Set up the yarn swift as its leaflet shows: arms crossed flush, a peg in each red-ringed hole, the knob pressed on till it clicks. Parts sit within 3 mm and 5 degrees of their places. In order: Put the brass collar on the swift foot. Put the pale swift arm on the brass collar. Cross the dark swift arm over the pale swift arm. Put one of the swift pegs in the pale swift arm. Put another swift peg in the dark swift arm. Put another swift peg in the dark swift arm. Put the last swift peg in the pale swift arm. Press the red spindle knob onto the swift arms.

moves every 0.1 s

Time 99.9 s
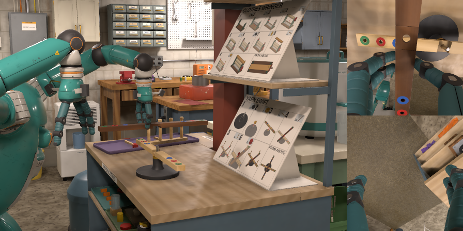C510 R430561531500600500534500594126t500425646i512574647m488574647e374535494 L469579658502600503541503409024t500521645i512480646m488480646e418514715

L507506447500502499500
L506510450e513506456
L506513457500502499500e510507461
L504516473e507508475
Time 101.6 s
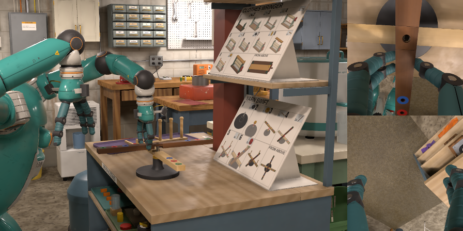C510 R430561531500600500534500594126t500425646i512574647m488574647e374535494 L471593636503600504538502408024t500521645i512480646m488480646e427522694

L500507500
L500509500
L500510500
L500511500
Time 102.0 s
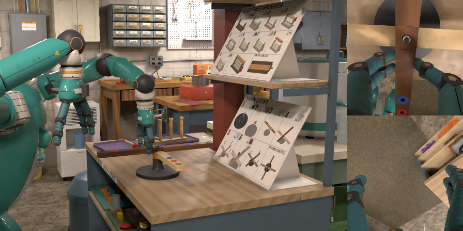C510 R430561531500600500534500594126t500425646i512574647m488574647e374535494 L471597636503600504538502408024t500521645i512480646m488480646e427524694

L500509500
L500505500
hold
hold
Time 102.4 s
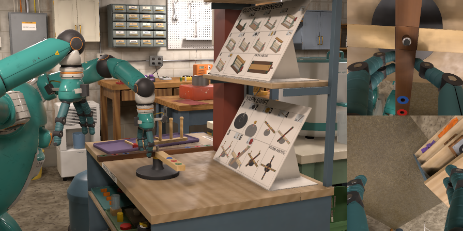C510 R430561531500600500534500594126t500425646i512574647m488574647e374535494 L471599636503600504538502408024t500521645i512480646m488480646e428525694

hold
L500500500t500488496i500511497m500510497
Lt500501500i500501500m500501500
Lt500501500i500499500m500499500
Lt500502500i500497500m500497500
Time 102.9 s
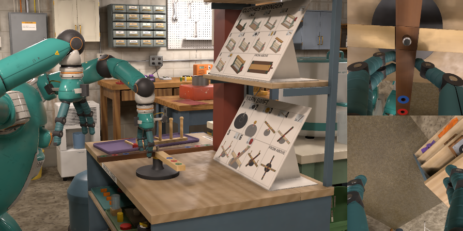C510 R429561531500600500534500594126t500425646i512574647m488574647e374535494 L471599636503600504538502408027t500523645i512479647m488479646e428525694

Lt500503500i500496500m500496500
Lt500505500i500494500m500495500
hold
Lt500503500m500497500
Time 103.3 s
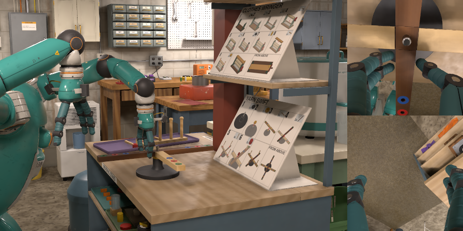C510 R430561531500600500534500594126t500425646i512574647m488574647e374535494 L471599636503600504538502408037t500527645i512473647m488474646e428525694

hold
hold
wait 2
L500492500
L500483500
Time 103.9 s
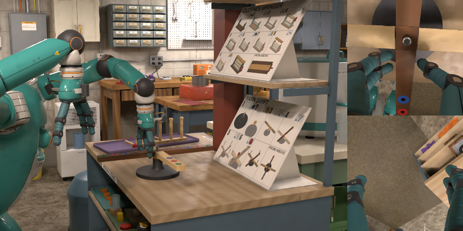C510 R430561531500600500534500594126t500425646i512574647m488574647e374535494 L471598636503600504538502408039t500529645i512472647m488472646e428524694

L499475502
L497471505
L491468512
L485466520
